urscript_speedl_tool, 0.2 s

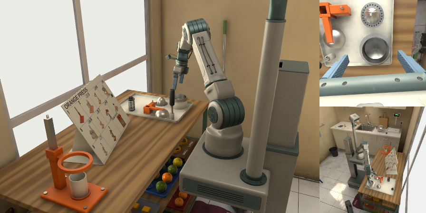R 99 554 1589, -14 99 5, 38 1 92, 110. Base. Camera 702, -1 40 92, 100 1 0

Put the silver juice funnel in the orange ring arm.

speedl(in_tool([-0.034, 0.046, 0.093, 0.00, 0.00, 0.00]), a=5)
rq_move(0)
set_base([0.000, 0.000, 0.00])
